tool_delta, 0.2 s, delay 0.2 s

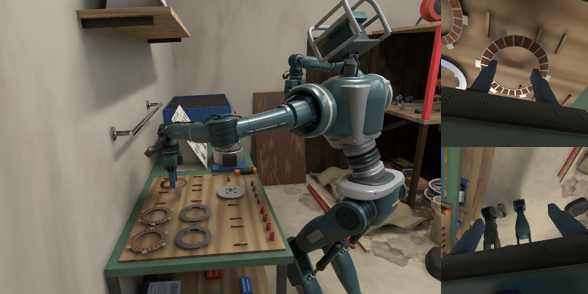R 368 249 1454, 0 100 0, 79 0 62, 110. L -207 467 1031, 0 100 -1, -5 1 100, 59. Base. Camera 536, -1 30 95, 100 5 0

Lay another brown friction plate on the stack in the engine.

R500500500 L432584448500499500503 B500500500
